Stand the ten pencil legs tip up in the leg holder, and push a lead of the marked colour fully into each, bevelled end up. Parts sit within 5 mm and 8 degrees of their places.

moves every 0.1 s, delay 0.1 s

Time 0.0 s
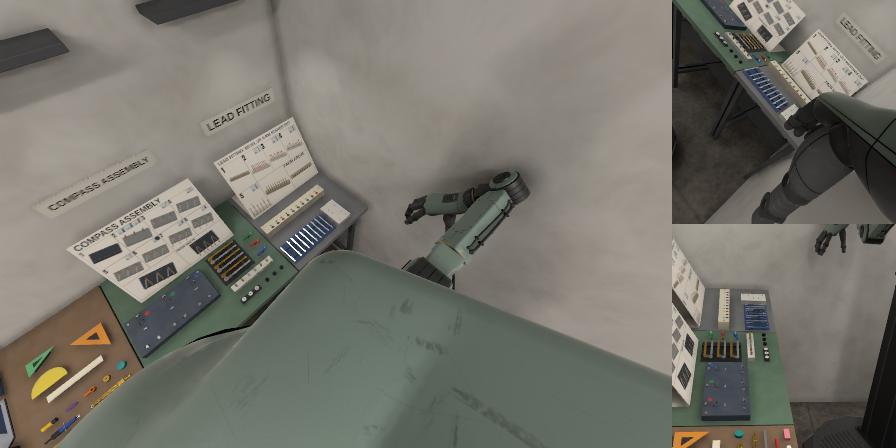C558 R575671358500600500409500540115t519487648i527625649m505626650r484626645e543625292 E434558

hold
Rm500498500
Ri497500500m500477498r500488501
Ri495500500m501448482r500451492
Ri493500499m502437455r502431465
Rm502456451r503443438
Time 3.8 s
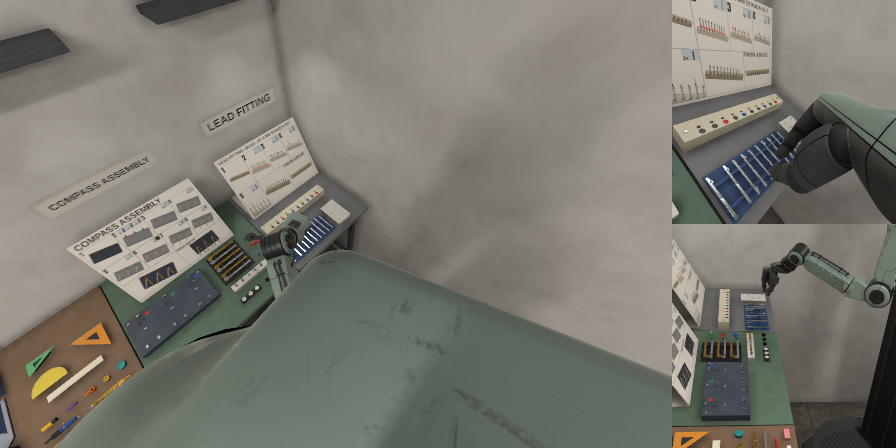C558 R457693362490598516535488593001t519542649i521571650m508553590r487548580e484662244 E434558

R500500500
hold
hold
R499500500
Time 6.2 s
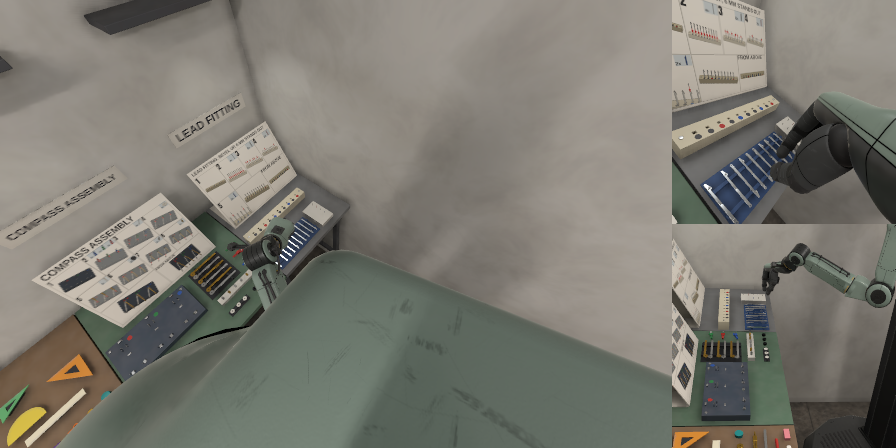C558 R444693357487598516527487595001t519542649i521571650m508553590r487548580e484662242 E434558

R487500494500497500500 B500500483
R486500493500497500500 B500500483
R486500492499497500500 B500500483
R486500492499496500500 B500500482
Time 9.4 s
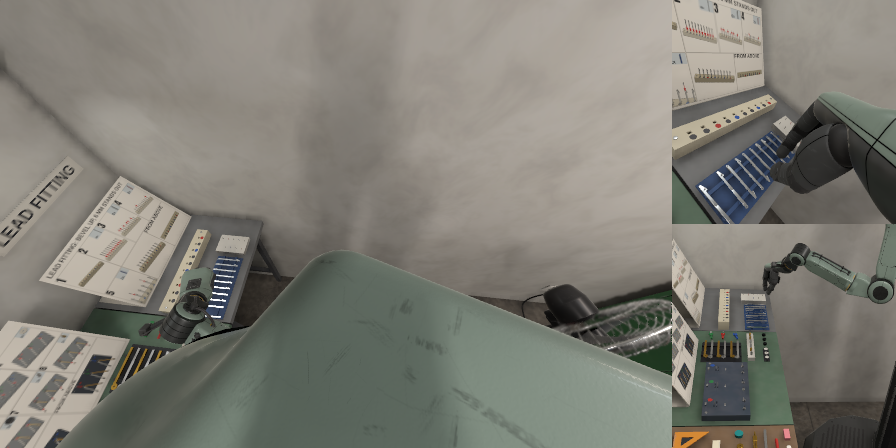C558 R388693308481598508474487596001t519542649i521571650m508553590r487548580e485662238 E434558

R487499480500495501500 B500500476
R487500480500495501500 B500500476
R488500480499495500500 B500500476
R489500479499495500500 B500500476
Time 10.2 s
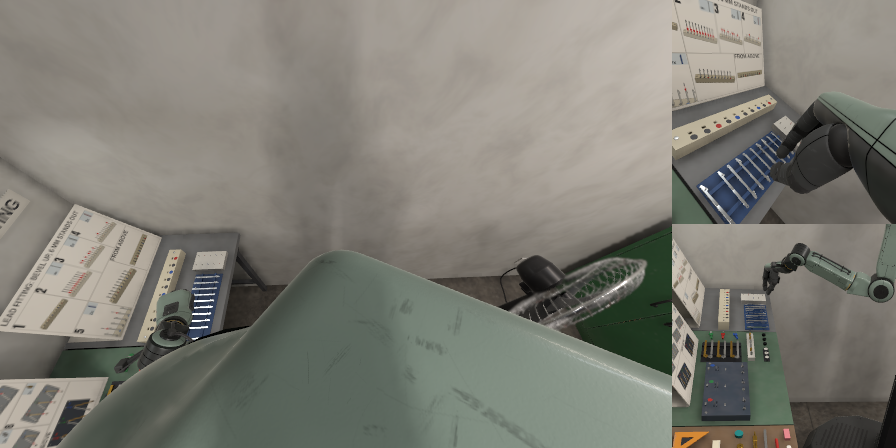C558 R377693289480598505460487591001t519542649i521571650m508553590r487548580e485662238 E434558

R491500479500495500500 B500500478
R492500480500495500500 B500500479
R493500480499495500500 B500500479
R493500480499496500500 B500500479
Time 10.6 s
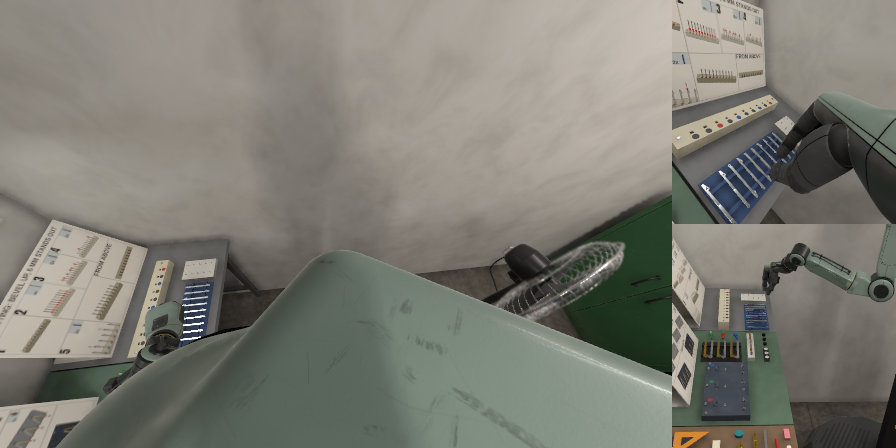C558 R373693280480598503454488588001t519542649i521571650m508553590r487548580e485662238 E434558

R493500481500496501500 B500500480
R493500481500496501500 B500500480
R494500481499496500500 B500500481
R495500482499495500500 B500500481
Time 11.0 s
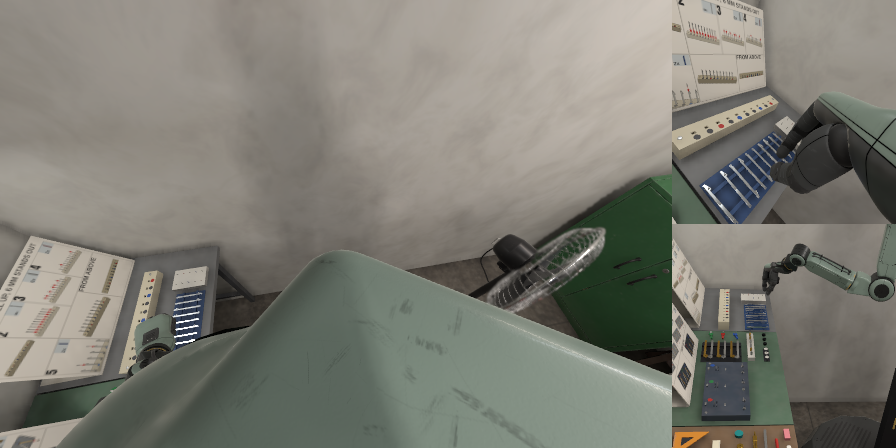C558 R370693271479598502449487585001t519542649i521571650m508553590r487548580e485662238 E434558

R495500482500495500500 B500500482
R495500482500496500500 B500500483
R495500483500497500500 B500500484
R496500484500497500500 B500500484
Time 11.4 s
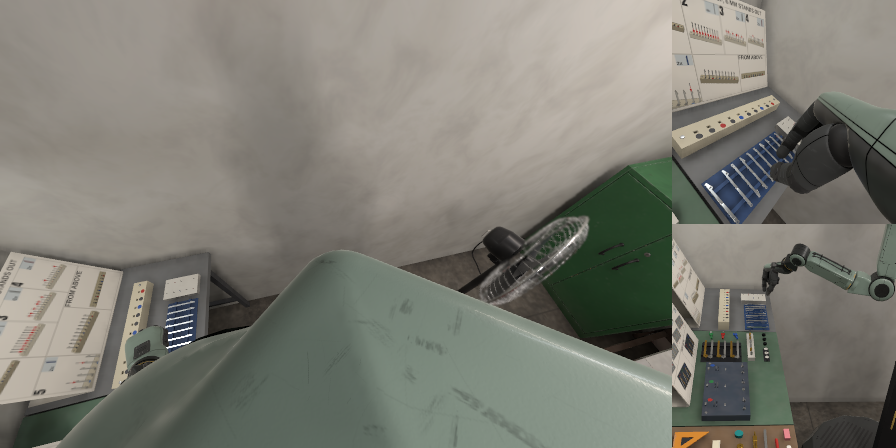C558 R368693263479598501443487581001t519542649i521571650m508553590r487548580e484662238 E434558

R496500485499496500500 B500500484
R497500485499496500500 B500500485
R497499485500497500500 B500500486
R497499485500497500500 B500500487
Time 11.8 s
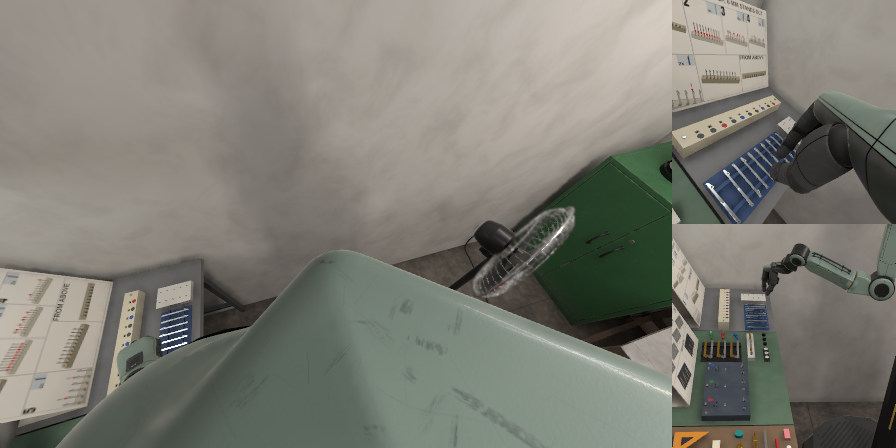C558 R367693257479598499439488578001t519542649i521571650m508553590r487548580e484662238 E434558

R498500486500497500500 B500500488
R498501487500497500500 B500500488
R498500489499497500500 B500500489
R498500489 B500500490
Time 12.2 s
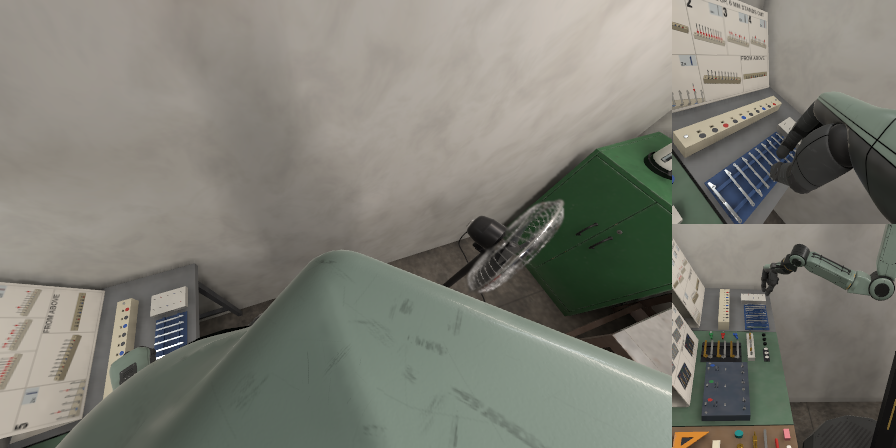C558 R366693251479598499436487576001t519542649i521571650m508553590r487548580e484662238 E434558

R499500489500498500500 B500500490
R499500490500498500500 B500500491
R499500491500498500500 B500500492
R499500491500498500500 B500500493
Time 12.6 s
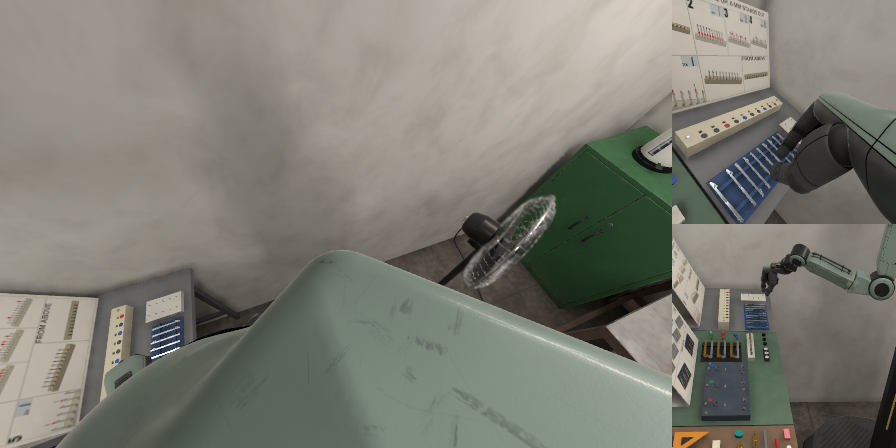C558 R365693246479598498434487574001t519542649i521571650m508553590r487548580e483662238 E434558

R500500492500498500500 B500500494
R500500493 B500500494
R499500494500499500500 B500500495
R499500495499498500500 B500500496
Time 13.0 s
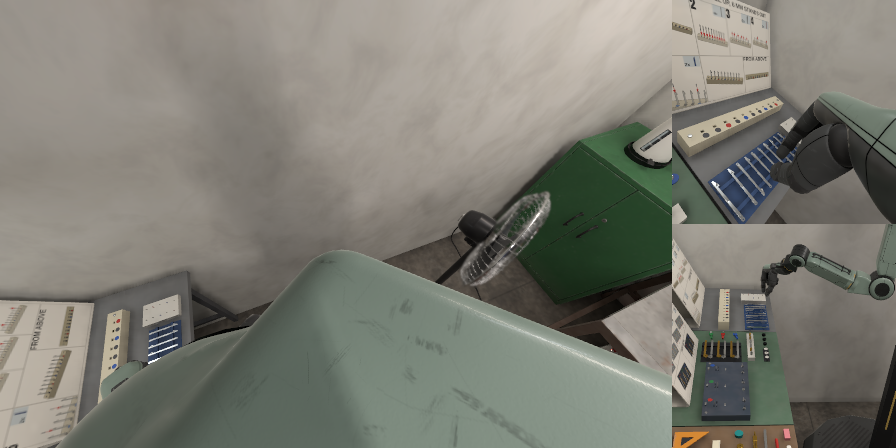C558 R365693242479598498432487572001t519542649i521571650m508553590r487548580e483662238 E434558

R500500496 B500500497
R500500496
R500500497
R501500502
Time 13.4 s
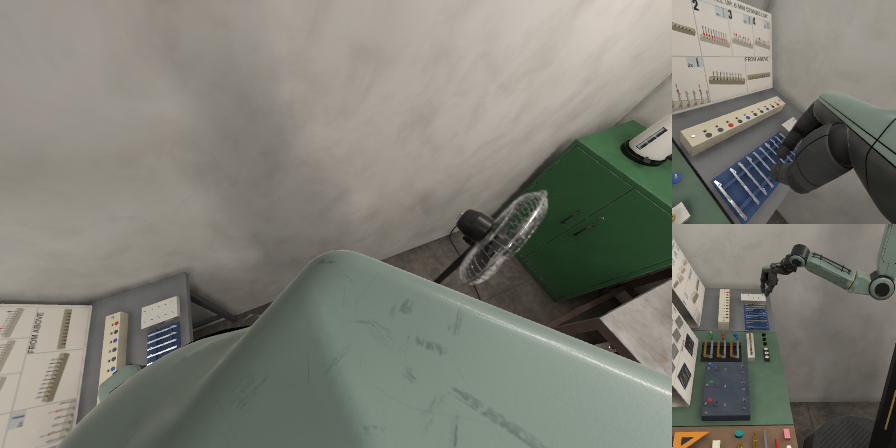C558 R364693240479598497431488571001t519542649i521571650m508553590r487548580e483662238 E434558

R502500505500501500500 B502500500
R504500502 B504500500
R507500498 B507500500
R509500496 B510500500
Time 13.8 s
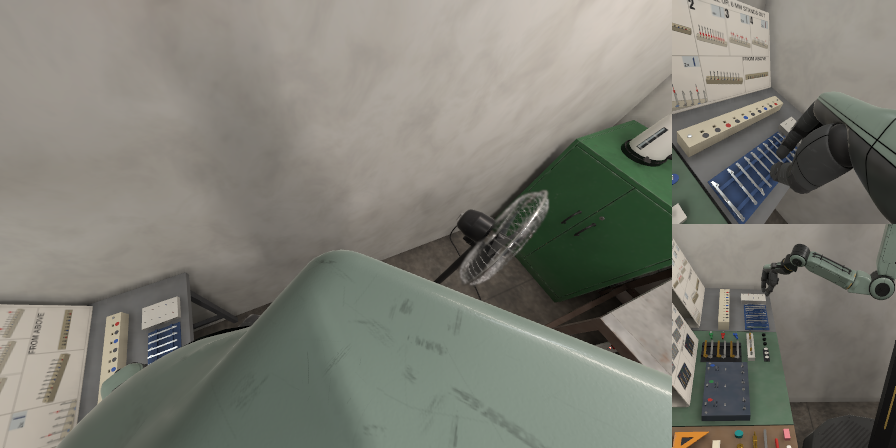C558 R366693241479598497432488572001t519542649i521571650m508553590r487548580e484662238 E434558

R510500495 B512500500
R511501495 B513500500
R513500495 B514500500
R513500494 B515500500
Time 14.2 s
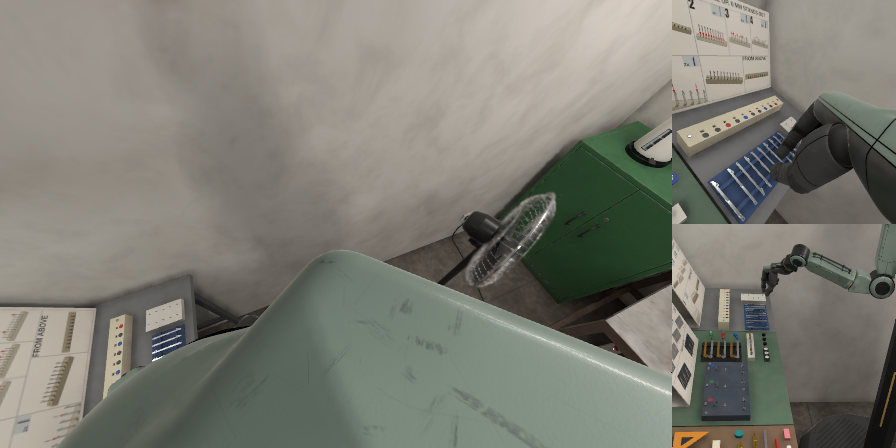C558 R371693239479598497432488572001t519542649i521571650m508553590r487548580e489662239 E434558

R512500494 B514500500
R511500495 B513500500
R511500496 B511500500
R509500496 B509500500
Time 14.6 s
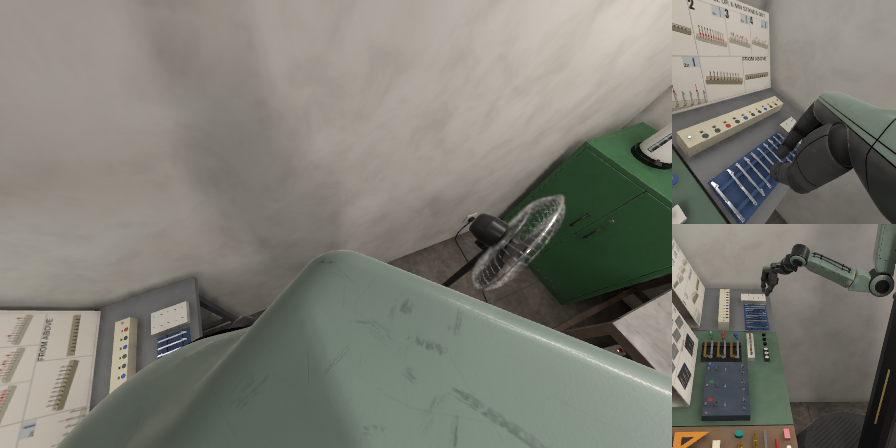C558 R376693237479598497432488572001t519542649i521571650m508553590r487548580e494661240 E434558

R506500497 B507500500
R504500499 B505500500
hold
hold
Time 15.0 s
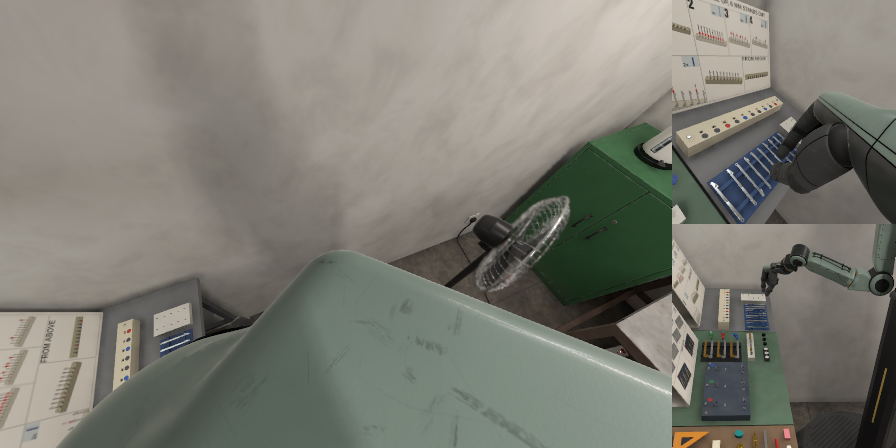C558 R379693236479598497432488572001t519542649i521571650m508553590r487548580e495661241 E434558

hold
E503500
E519500
E545499
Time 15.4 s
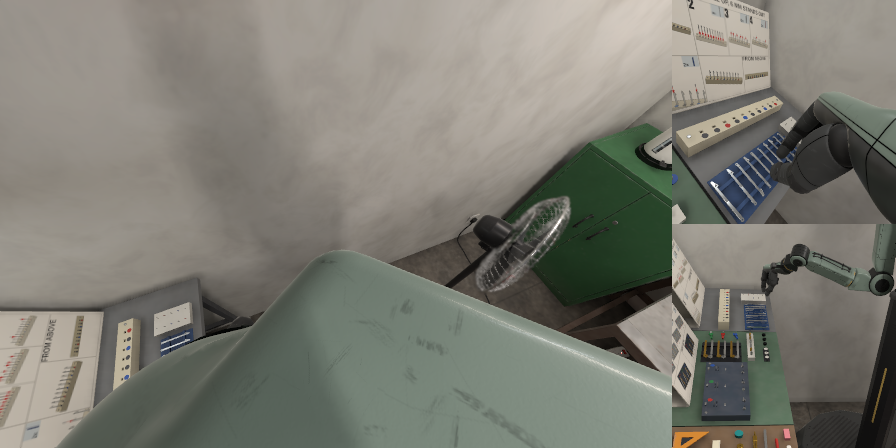C558 R379693237479598497432488572001t519542649i521571650m508553590r487548580e495661241 E434558

E577498
E608497
E632497
E648497
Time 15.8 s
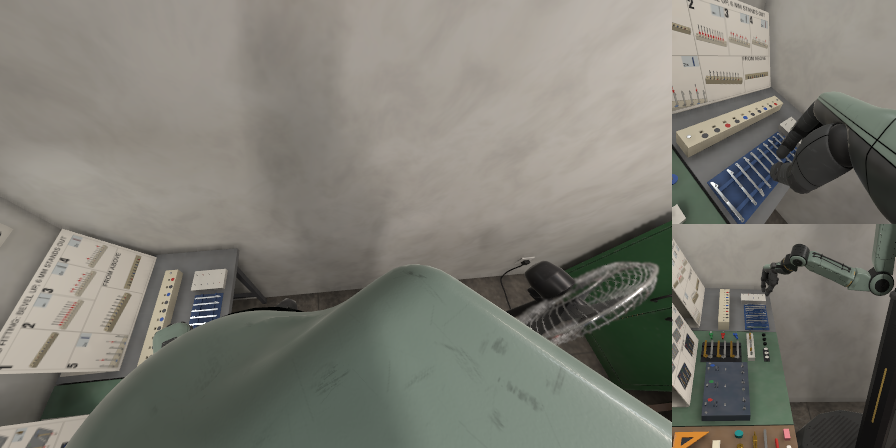C557 R387693277479598504461488591001t519542649i521571650m508553590r487548580e498661241 E454557

E655497
E651496
E638497
E616497
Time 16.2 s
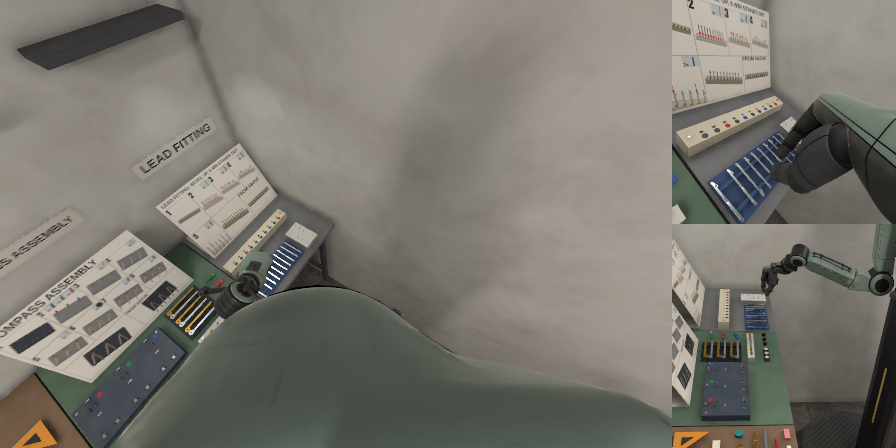C557 R437693335486598516525488596001t519542649i521571650m508553590r487548580e503662239 E492557

E586498
E552499
hold
hold
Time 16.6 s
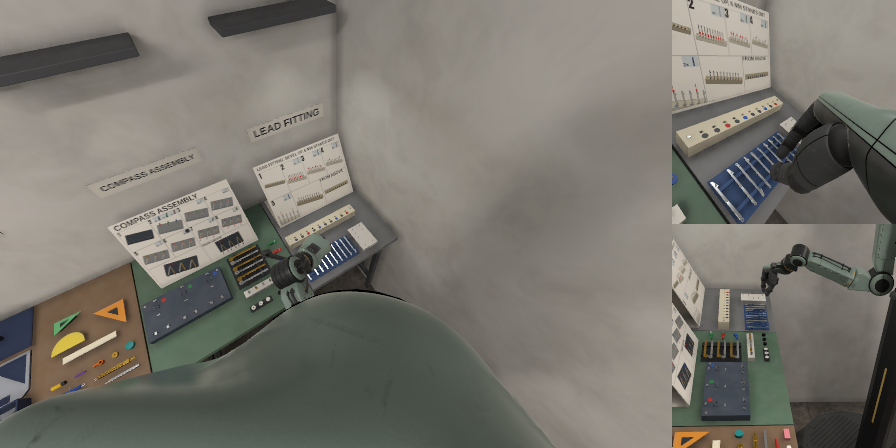C556 R478693350493598520558488581001t519542649i521571650m508553590r487548580e504662236 E513556

hold
hold
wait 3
R500504500e500504500
R500512500e500512500
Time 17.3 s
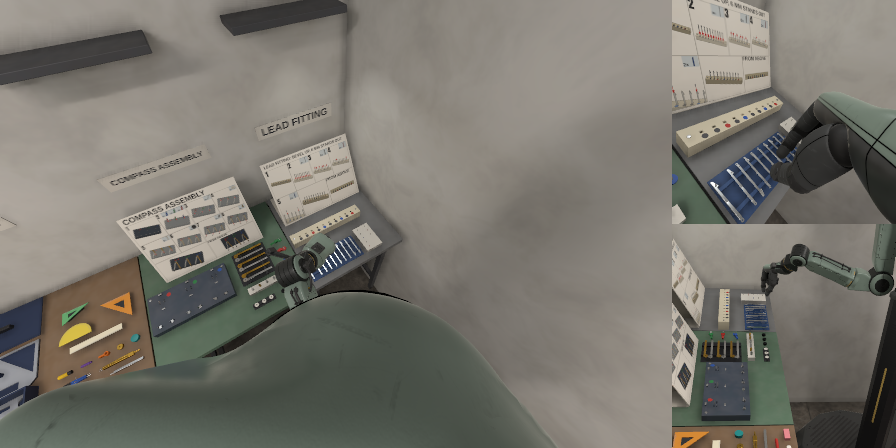C556 R480693350493598520559488580001t519542649i521571650m508553590r487548580e504662236 E514556

R500520500e500519499
R500524500e501521499
R500526500e501521499
R500523500e500521499
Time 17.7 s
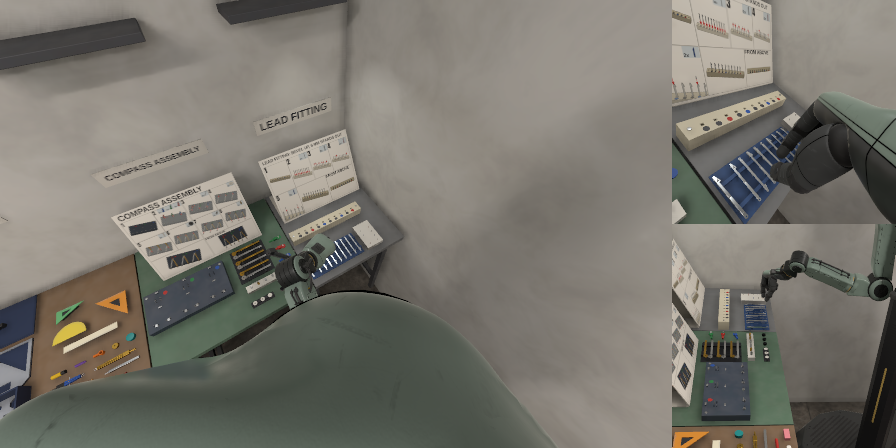C556 R480694350493598520559488580001t519542649i521571650m508553590r487548580e504662236 E514556

R500520500e500521500
R500518500e500521500
R500513500e500520501
R500506500
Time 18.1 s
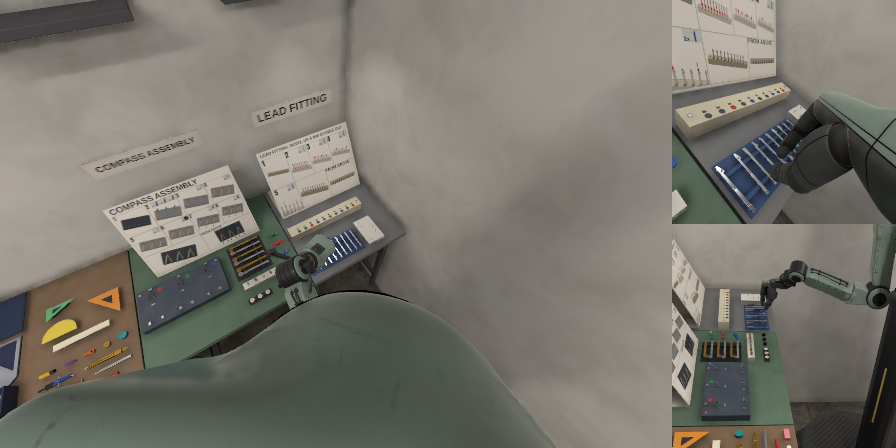C556 R480695350493598520559488580001t519542649i521571650m508553590r487548580e505662236 E514556

hold
hold
hold
hold
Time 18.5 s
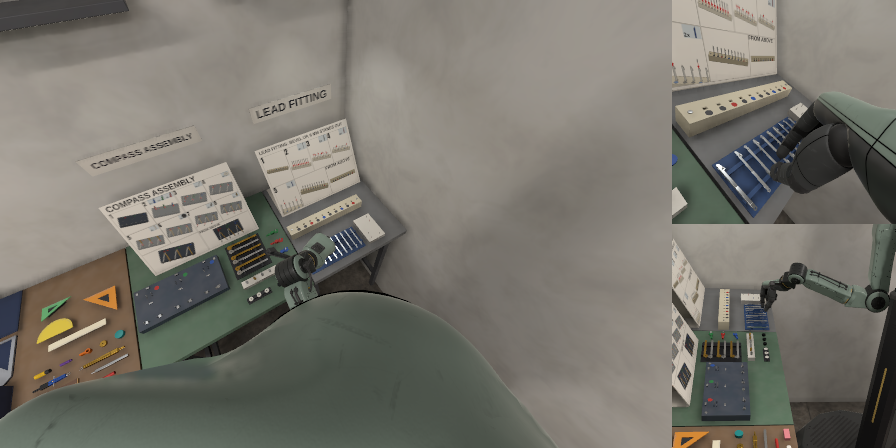C556 R480694350493598520559488579001t519542649i521571650m508553590r487548580e504662236 E514556

R499502502498503499500
R498506504495507498500
R496511509490513496500
R494515513487519495500
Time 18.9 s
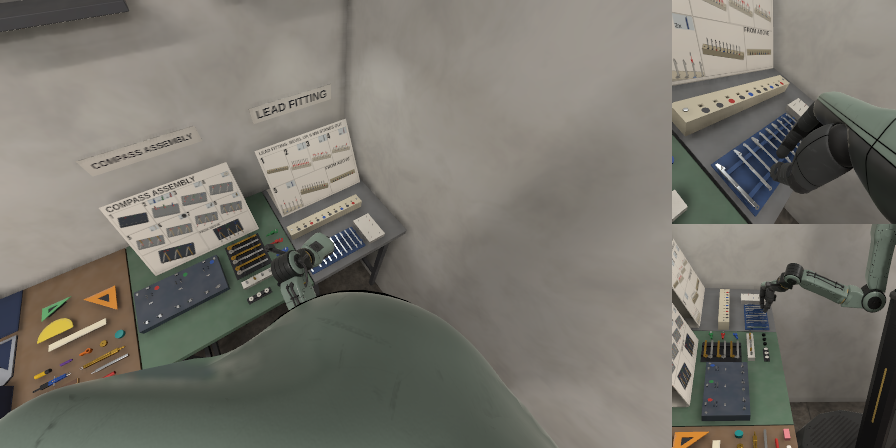C556 R479696351497599515565490575001t519542649i521571650m508553590r487548580e503662240 E514556

R492516515485521494500
R493516515484521494500
R495516513485518494500
R496516510487514493500
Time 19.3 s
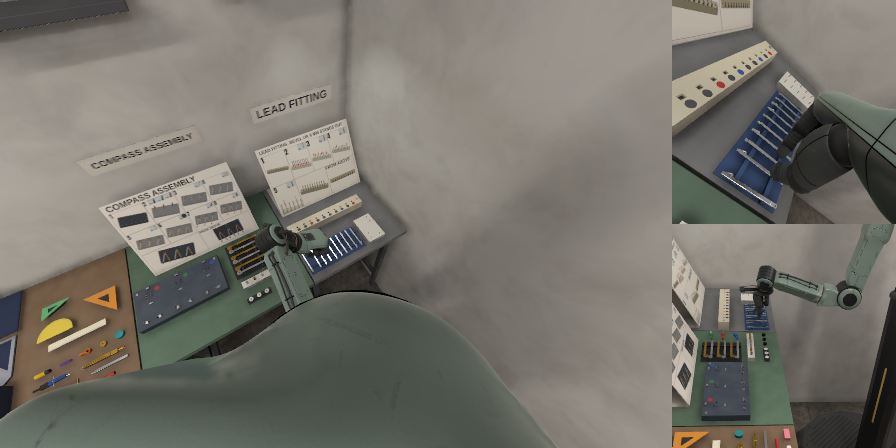C556 R477703356507600493585498553001t519542649i521571650m508553590r487548580e491660262 E514556

R496516509488512493500
R497514506489508494500
R499512503491503496500
R500507501495500498500
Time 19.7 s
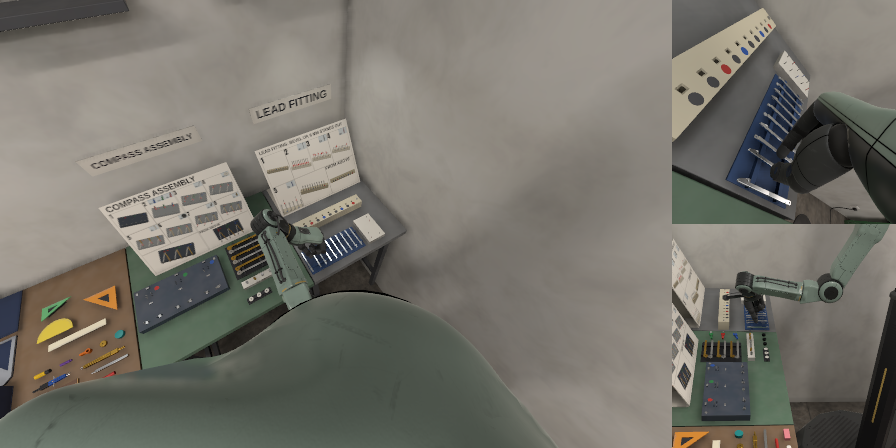C556 R476710358514595474592498540001t519542649i521571650m508553590r487548580e482654280 E514556

R500502500
hold
hold
R500505500
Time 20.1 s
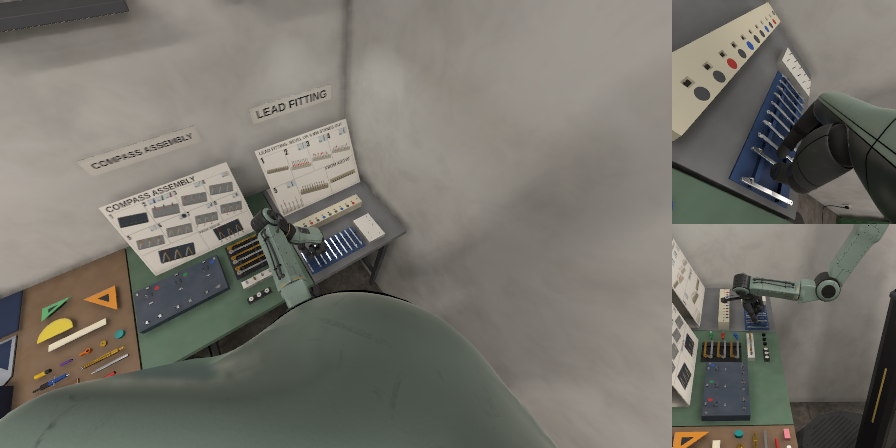C556 R476711359515595471592498540001t519542649i521571650m508553590r487548580e480653283 E514556

R500509500500499500500
R500509500
R500507500
R500506499t501502500
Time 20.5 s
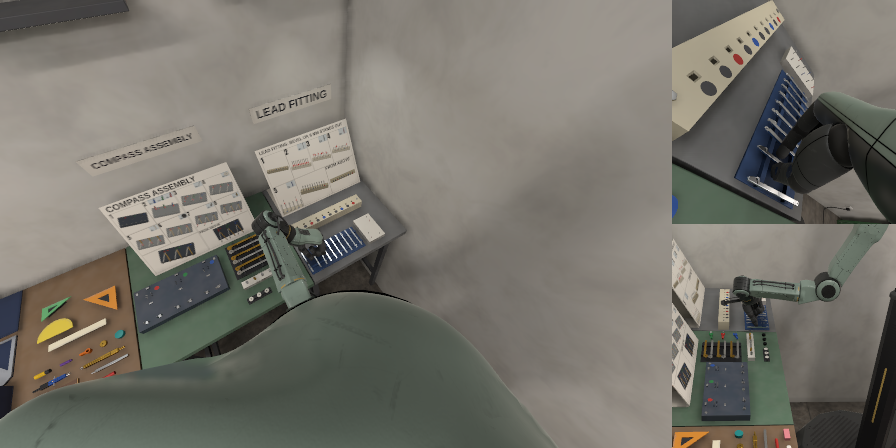C556 R476713359516595471591497541001t519542648i521571650m508553590r487548580e480653283 E514556

Rt501505500i500497500
hold
Rt501505500i500496500
Rt501505500i501495500
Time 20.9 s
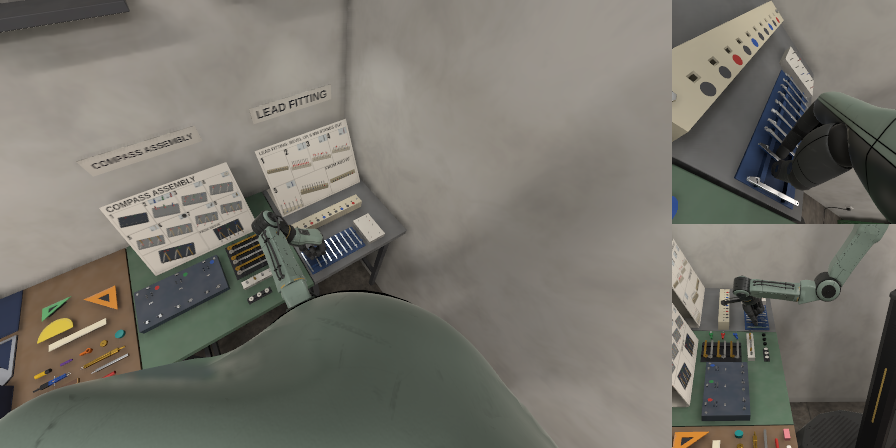C556 R476713359516595472591497541000t519546649i521570650m508553590r487548580e480653283 E514556

Ri501495500
Rt501501499i501497499
R500507499t501505498i501494498m500500498r500500498
Rt501509497i502490496m500499496r500500496
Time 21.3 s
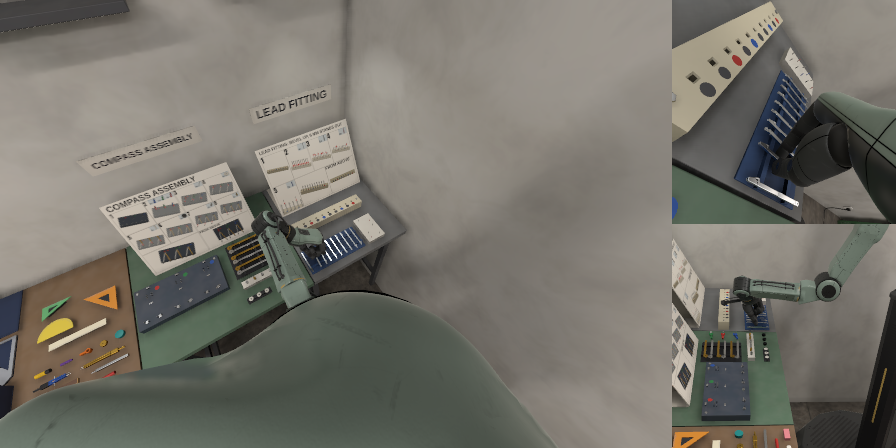C556 R476713359516595472591497541000t519547649i521569651m508553590r487549580e480653283 E514556

Rt501509497i502489496
R499507499499499501500t501509497i502489496m500500496r500500496
Rm500500496r500500497
Rm500500496r500500497
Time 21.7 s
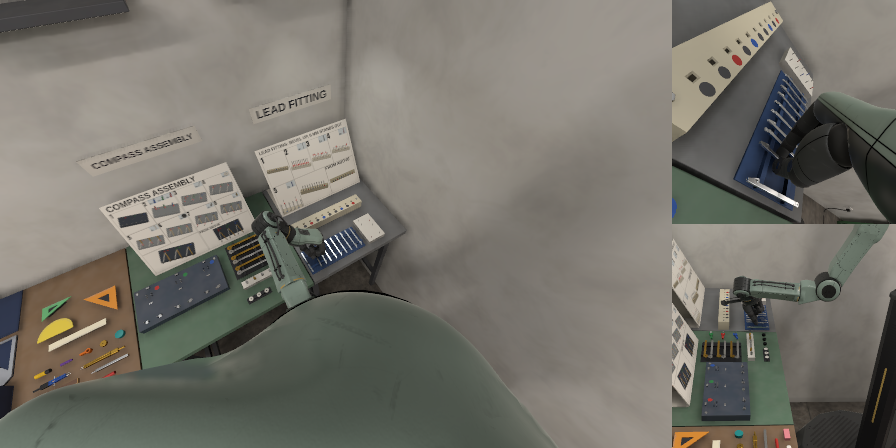C556 R476713359516595472591496541000t519549648i522568650m508552585r487549575e480653283 E514556

Rm500500496r500500497
R499505499
R499500499501500502500m500500496r500501497
R501494500504500504500
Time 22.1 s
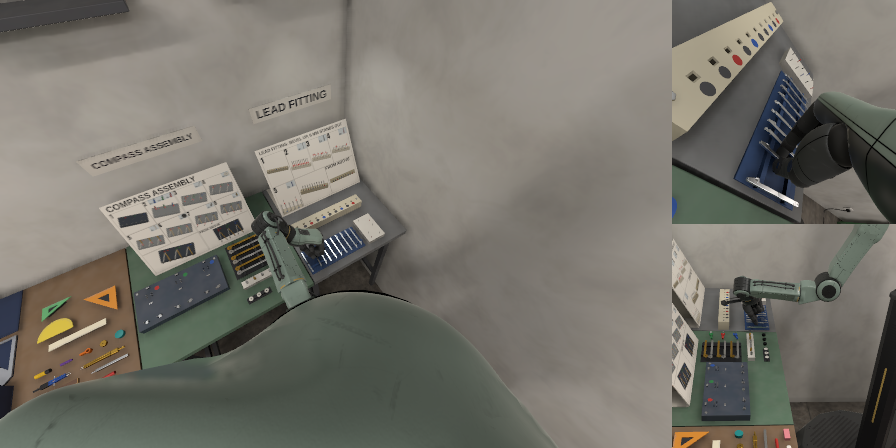C556 R476713359516595472591497541000t519549648i522568650m508553580r487549571e480653283 E514556

R506485505509500506500m500501497r500501497
R513480512514500508500t501505499i501492498m500501498r500501498
R520481521520500511500t501504499i501493498m500501499r499502499
R525483529525501513500t501506498i501492497
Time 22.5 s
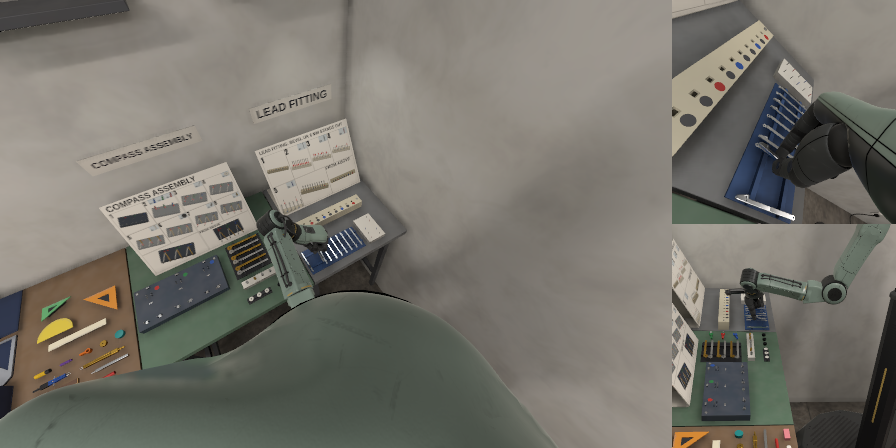C556 R479707364506599489591499541000t519548649i522567650m508553576r487550568e485656277 E514556

R527483533527501513500t501506498i501494498m500500501r500500501
R528483534527501513500t501507498i501493498
R528483533527501514500t501508498i501492498
R527484533528501514500t501509497i501491497m500500499r500501499
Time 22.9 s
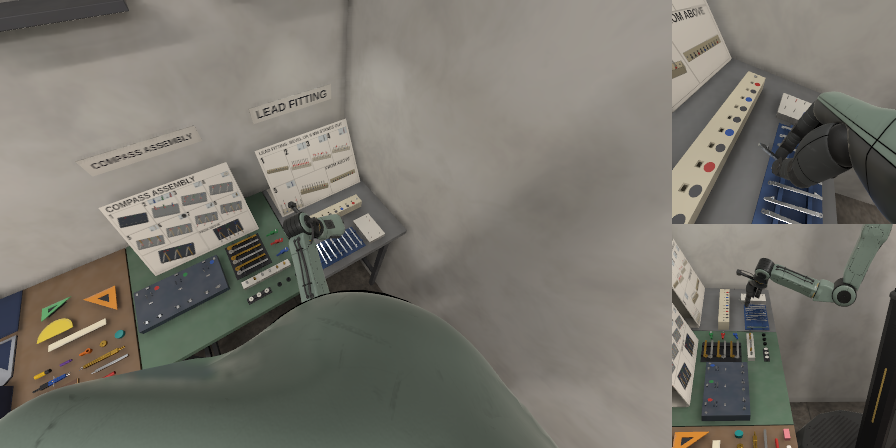C556 R490699380485595527592503540000t519548648i522567650m508554577r486551569e494660267 E514556

R525486532528501513500t502510497i502490497
R522489532526501513500
R515493531525501512500
R507498528523501512500i501490496
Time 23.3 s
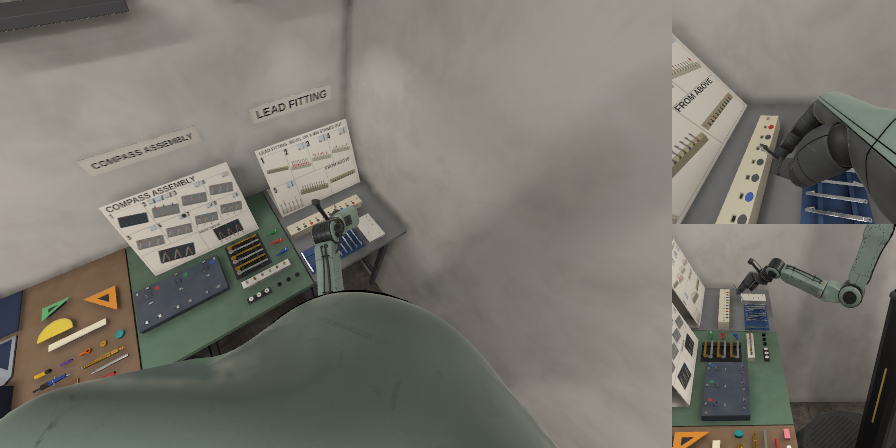C556 R500692396468573560591506541000t519548648i522567650m508554576r486552568e498661261 E514556

R499503525521501512500
R494505522519501510500
R492506517515501508500
R492506512510500506500
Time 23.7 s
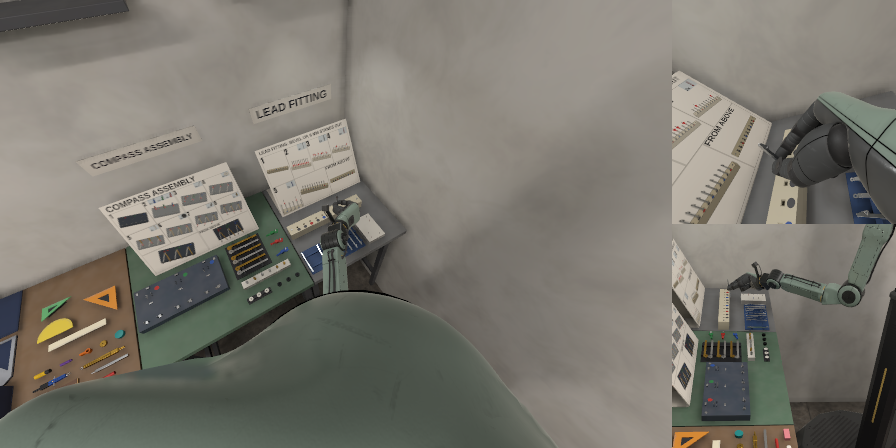C556 R499692407459546579590508542000t519548649i522567650m508554576r486552568e499661261 E514556

R494504506505500503500
R498501502502500501500t502508497i502492497
Rt502505499i501495499
Rt501504499i500496499m500500502r500499501
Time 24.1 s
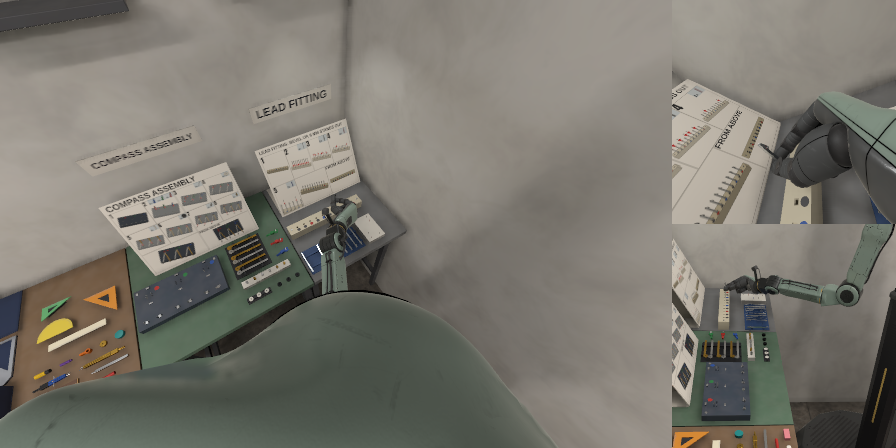C556 R497693409457539582590509543000t519548648i522567650m508554576r486552568e499661263 E514556

Rm500500503r500499502
R504500503r500499503
R510500507m500500502
R519500513
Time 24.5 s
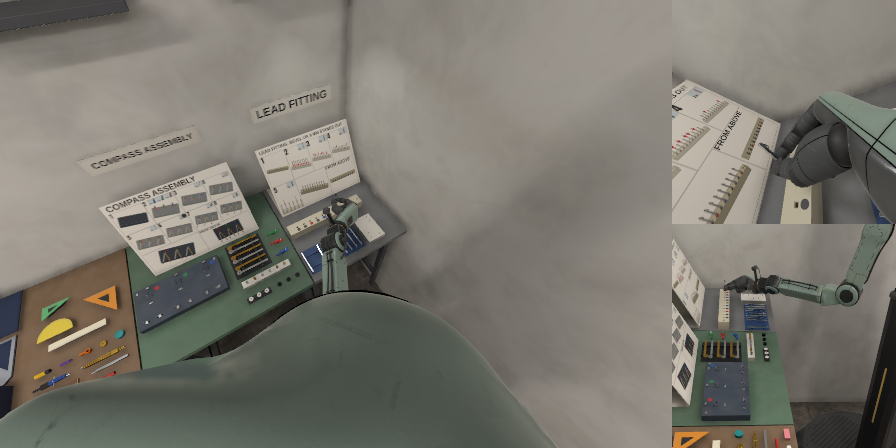C556 R498693410457539582590509543000t519548649i522568650m508554579r486551570e499661263 E514556

R527500518
R530499521i501494498
R530500520t501506498
R523501515t501507498i501493498m500500499r500500499
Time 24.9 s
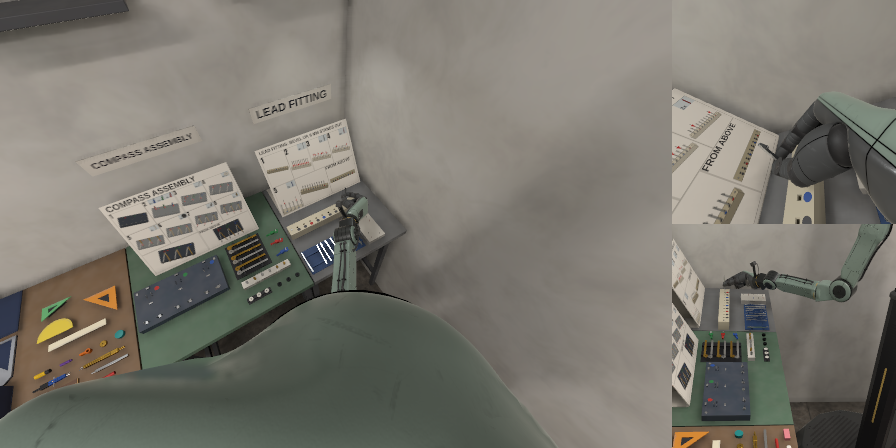C556 R509693418457539582590509543000t519547649i522567650m508553580r486551571e501659271 E514556

R514502509t501508497i501492497m500500498r500500498
R507501504t501507498i501493498m500500497r500501498
Rt502504499i501496499m500500499
Rm500500501r500500501
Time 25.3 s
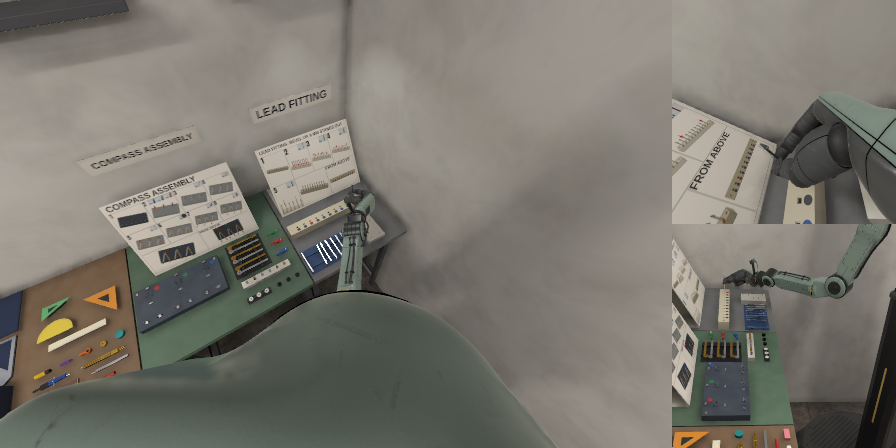C556 R515693422457539582590509543000t519548649i522567650m508554578r486551569e504657277 E514556

Rt501504499m500500502r500499502
Rm500499502
R501500501
R503501502
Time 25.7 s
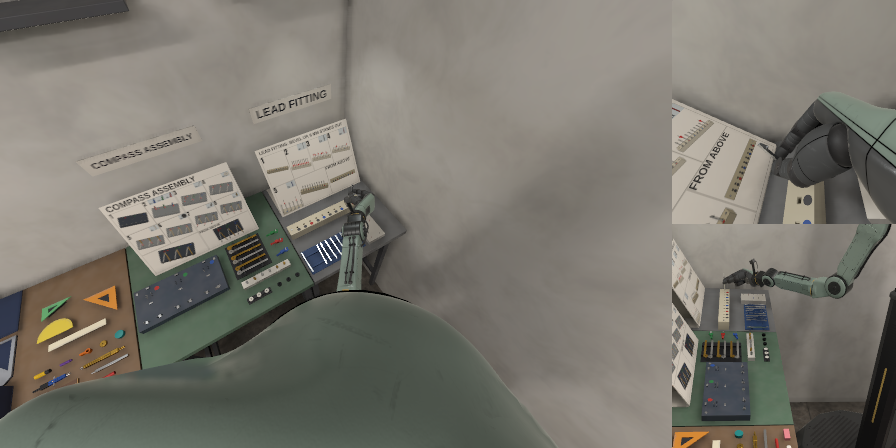C556 R515693422457539582590509543000t519547649i522568650m508553580r486550571e504657277 E514556

R502502502
R501504501
R500505500
R500506499
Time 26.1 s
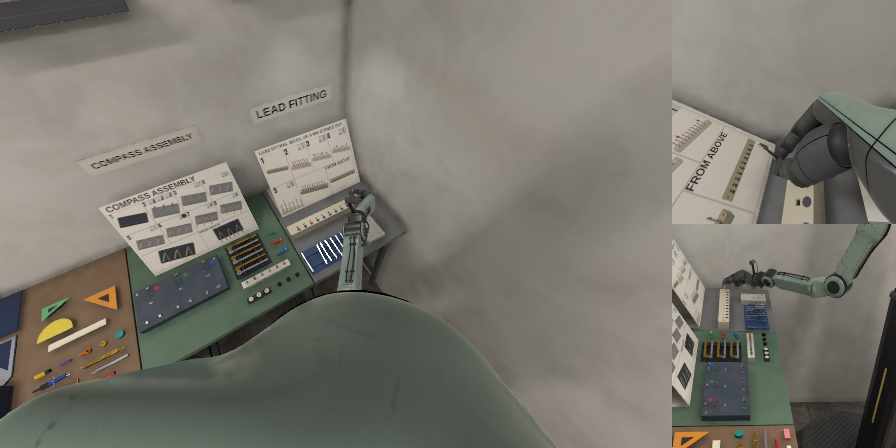C556 R516695423457539582590509543000t519547649i522568650m508553580r486550571e504657278 E514556

hold
Ri500495498m500500501r500500501
hold
R500501500
Ri501496499
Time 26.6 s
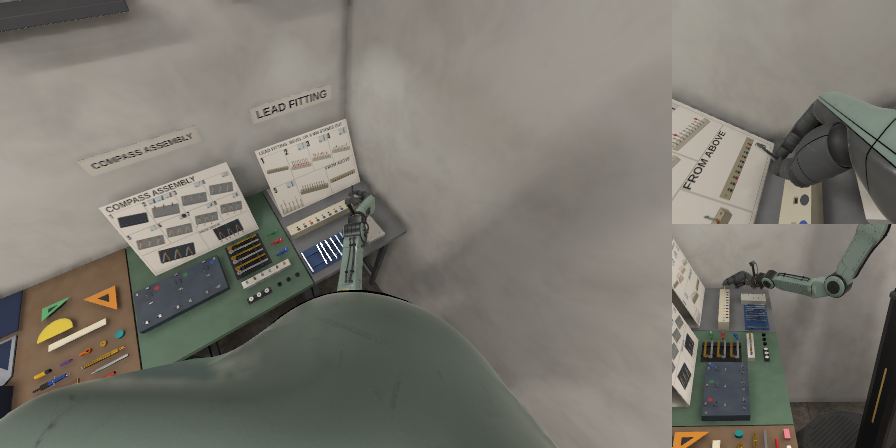C556 R516696423457539582590509543000t520547649i522567650m508553581r486550572e504657278 E514556

R500499500
R499496500t500506498i501494499m500500499r500500499
R497496500t500505499i500496499
R495497500
Rr500500501
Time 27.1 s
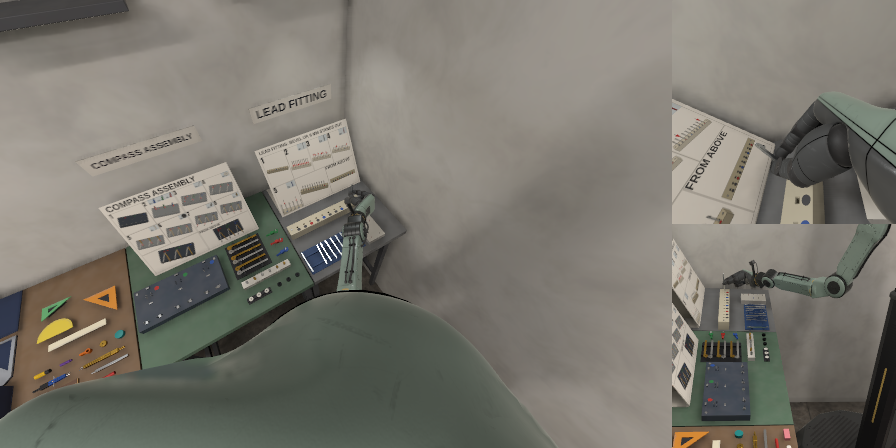C556 R515695422457539582590509543000t519548649i522567651m508553580r486550571e504657277 E514556

Rt501504499i501496499m500500501
Rt501505498i501495498m500501500r500499500
Rt501506498i501493498m500501499r500500498
Rt501507498i501493498m500501497r500501497
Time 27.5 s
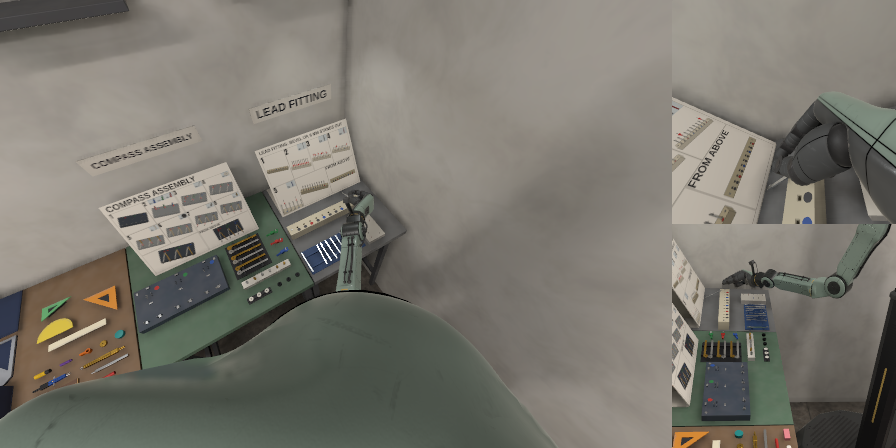C556 R514695422457539582590509543000t520550648i522565650m508553580r486550572e503657277 E514556

Rt500508497i501492497m500500497
Rt501508497
R499500501497500498500t501504498i501495498m500499501r500499501
R498500503493500496500t500497500i500502500m500500502r500499506
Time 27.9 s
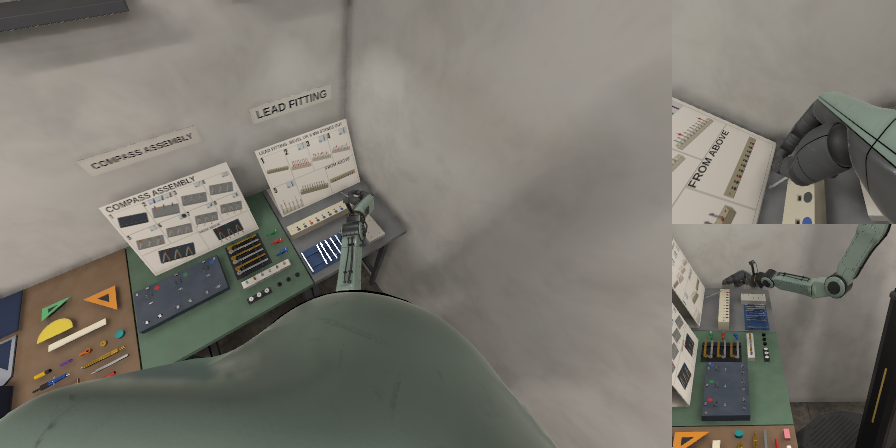C556 R514695422457539582590509543000t519550648i522564650m508554577r486551569e503657277 E514556

R497499507486500492500t500491501i499507501m500500507r500498509
R496499510479500488500m500499506r500498508
R495500512475500485500m500500504r500499505
R494501513474499484500m500500503
